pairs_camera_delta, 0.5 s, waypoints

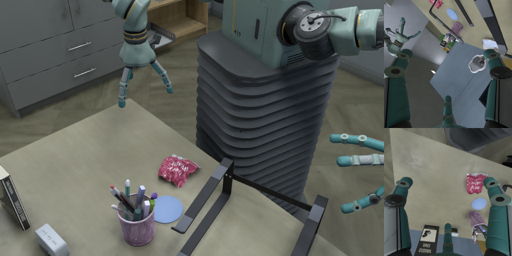R -145 -111 1066, 0 78 63, 48 55 -68, 142, tips 0 -82 147, 71 41 147, -71 41 147. L 291 79 728, -94 14 29, 21 96 20, 142, tips 0 82 147, 71 -41 147, -71 -41 147. Camera 803, 1 -78 -63

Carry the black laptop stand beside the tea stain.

R: position x=+0 y=+0 z=+0 rotation rx=-0.1 ry=+0.0 rz=+0.0 | L: position x=+39 y=+36 z=-11 rotation rx=+28.3 ry=-22.4 rz=-3.8
